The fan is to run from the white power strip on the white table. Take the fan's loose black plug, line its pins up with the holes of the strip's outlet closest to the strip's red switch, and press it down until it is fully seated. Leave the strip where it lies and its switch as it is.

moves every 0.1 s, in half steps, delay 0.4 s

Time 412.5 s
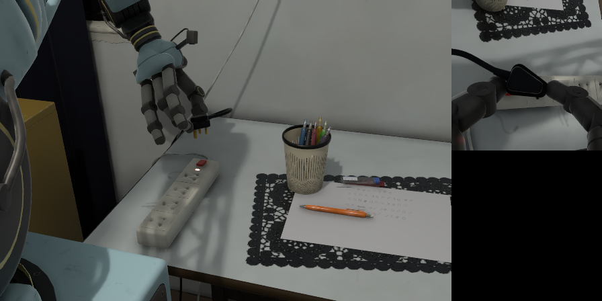C528 R476614496547577457458476412042t500466675i530594676m500531678r470594676e455496430

R502506482506536498500e553508496
R504506481506536498500e556506494
R505506482506534498500e557504491
R502506482506534498500e555502489
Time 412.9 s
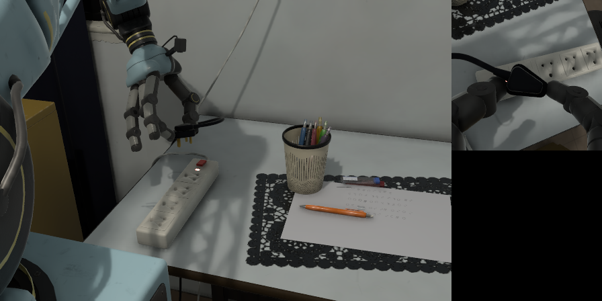C528 R471616492537578449437481425042t500466675i530594676m500531678r470594676e462499431

R502506482508536497500e557500488
R502504482508536497500e560500486
R502504482506534498500e558498483
R505504482507534500500e549492484
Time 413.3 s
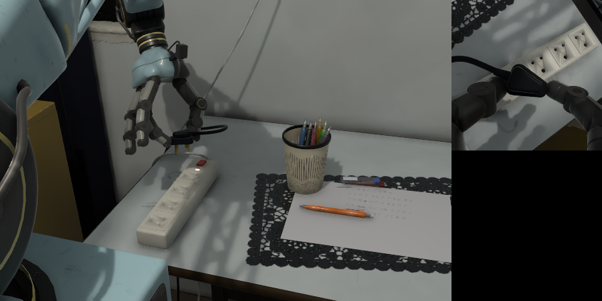C528 R471617488525580446419486442042t500466675i530594676m500531678r470594676e473500430

R504504481508534497500e550490481
R502504482508534497500e558494478
R502506482506534498500e559498477
R503504483504530499500e554498476
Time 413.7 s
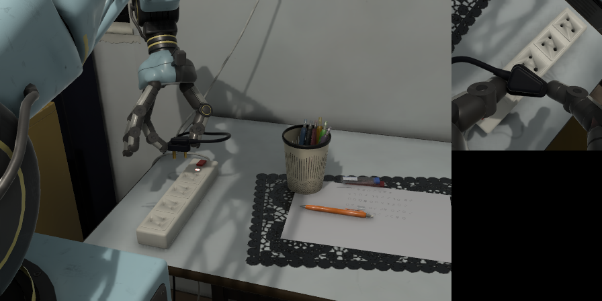C528 R471618485513583445407491464042t500466675i530594676m500531678r470594676e485500427

R501502487504524499500e540496480
R502502492504516499500
R501500494503510501500
R501500497
